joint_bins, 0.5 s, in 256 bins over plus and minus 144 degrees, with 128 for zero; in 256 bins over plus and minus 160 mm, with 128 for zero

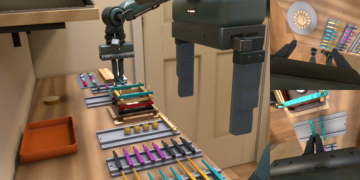R joints 102 55 -120 78 -79 73 -72, 515 -400 69, -1 0 -100, 100 1 -1, 7. L joints 111 36 -110 81 -72 86 -138, 533 207 201, 0 0 -100, 0 -100 0, 110. Torso joints 366. Base. Camera 695 470 322, -25 -91 -32, -96 28 -6

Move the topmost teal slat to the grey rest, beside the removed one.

124 127 128 127 127 125 128 0 128 128 128 128 128 128 128 255 128 128 128 128
